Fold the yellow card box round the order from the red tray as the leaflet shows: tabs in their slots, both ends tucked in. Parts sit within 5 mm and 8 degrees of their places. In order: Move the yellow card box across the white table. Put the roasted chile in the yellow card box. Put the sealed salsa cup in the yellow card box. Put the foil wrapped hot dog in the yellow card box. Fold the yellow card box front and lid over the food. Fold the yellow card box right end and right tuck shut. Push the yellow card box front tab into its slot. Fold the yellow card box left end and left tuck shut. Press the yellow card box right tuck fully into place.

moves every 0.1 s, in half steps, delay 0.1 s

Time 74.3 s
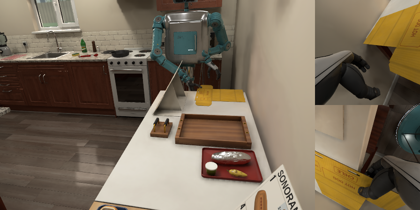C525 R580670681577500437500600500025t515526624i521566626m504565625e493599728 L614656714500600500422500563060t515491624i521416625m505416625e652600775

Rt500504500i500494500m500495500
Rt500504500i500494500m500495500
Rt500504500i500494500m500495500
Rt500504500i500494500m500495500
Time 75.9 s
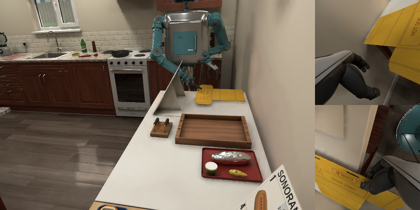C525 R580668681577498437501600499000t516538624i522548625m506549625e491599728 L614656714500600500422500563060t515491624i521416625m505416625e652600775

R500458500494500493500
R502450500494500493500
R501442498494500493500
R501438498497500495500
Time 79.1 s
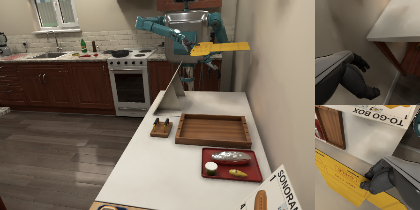C525 R570576654574484435512599489000t517538624i521549625m507549625e470534708 L614656714500600500422500563060t515491624i521416625m505416625e652600775

Rm498489494
hold
Rm499491495
Rm501496498 B500498501
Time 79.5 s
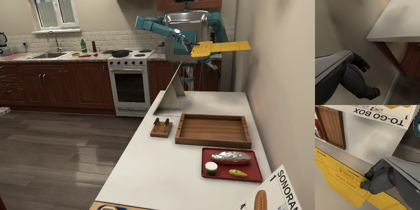C525 R570576654574484435512599489000t516538624i521549625m503548624e470534708 L614656714500600500422500563060t515491624i521416625m505416625e652600775

B502493502
B504485504
B505478507
Rm501494497 B507470509
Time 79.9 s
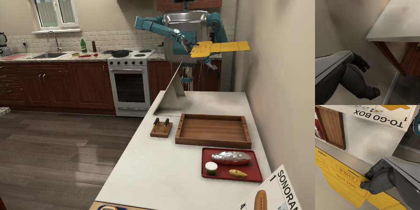C525 R567576654575484436512599489000t516538624i521549625m504549625e465534707 L610656715500600500422500562060t515491624i521416625m505416625e646600777

B509464511
R498500498 B511457513
B512452515
B513447517
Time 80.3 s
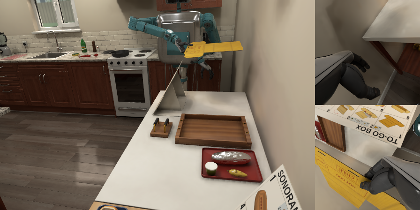C525 R556576655577484438512599490000t516538624i521549625m504549625e453534705 L597656717500600500420500560060t515491624i521416625m505416625e632600780

B514442519
B516438519
B517436520
B517434521
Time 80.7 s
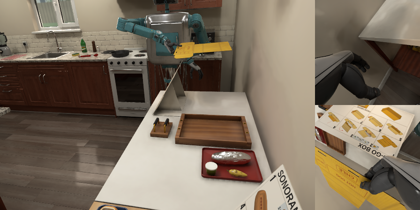C525 R536576656580484443513599490000t516538624i521549625m504549625e431534700 L574656720500600500417500555060t515491624i521416625m505416625e605600784

B517433521
B517432521
B517433521
B517434521
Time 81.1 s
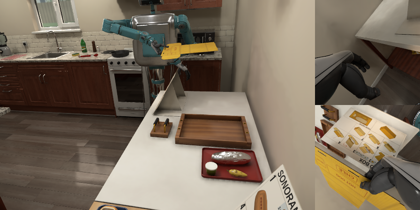C525 R512576655584484448514599491000t516538624i521549625m504549625e404534692 L546656721500600500413500550060t515491624i521416625m505416625e573600788

B516436520
B515439519
Rt503531484i497480490 B515443518
B514447517
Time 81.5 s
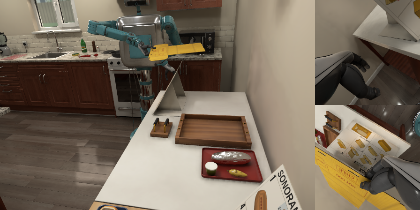C525 R487576652587484454514599492000t516538624i521549625m504549625e375534681 L516656721500600500410500544060t515491624i521416625m505416625e535600789

B512452515
B510458513
Ri496481491m501492496 B508464511
B507471509
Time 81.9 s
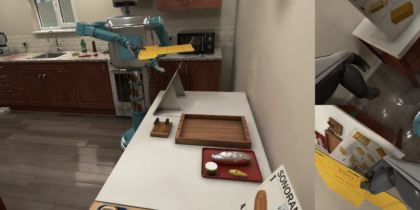C525 R472576650589484457515599493000t516539624i522549625m504550625e362534675 L499656719500600500408500540060t515491624i521416625m505416625e519600789

B505479507
B504486505
Rm499491495 B502493502
B502498500
